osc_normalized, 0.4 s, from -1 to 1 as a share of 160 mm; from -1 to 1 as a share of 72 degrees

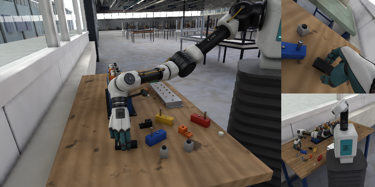R 514 -514 900, 0 0 -100, 84 54 0, 44, tips 15 18 124, 24 77 125, 6 76 125, -10 40 66, -22 39 60. Base. Camera 974 -192 1327, -82 -44 -37, -46 89 -4

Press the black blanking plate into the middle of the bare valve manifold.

[0.000, 0.000, 0.000, 0.000, 0.000, 0.000, 0.75, 0.006, 0.107, -0.011, -0.005, -0.079, -0.004, 0.000, -0.068, -0.005, 0.000, 0.001, -0.011, 0.005, 0.000, -0.007, 0.000, 0.000, 0.000]
